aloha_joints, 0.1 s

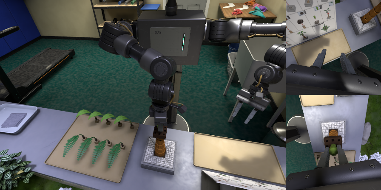R joints 108 -4 -114 73 -70 25 73, 569 -8 280, 0 0 -100, 100 8 0, 23. L joints 117 67 -122 127 -54 -3 -72, 473 346 272, 32 -27 -91, -64 -77 0, 43. Torso joints 776. Base. Camera 993 24 845, -73 -17 -66, -17 98 -7
[2.049, 1.166, -2.132, 2.208, -0.951, -0.055, -1.261, 0.39, 1.888, -0.076, -1.998, 1.268, -1.225, 0.439, 1.269, 0.21, 0.776, 0.000, 0.000, 0.000]

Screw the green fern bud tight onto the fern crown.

[2.050, 1.165, -2.131, 2.211, -0.953, -0.056, -1.257, 0.39, 1.875, -0.063, -1.967, 1.276, -1.252, 0.411, 1.822, 0.00, 0.776, 0.000, 0.000, 0.000]
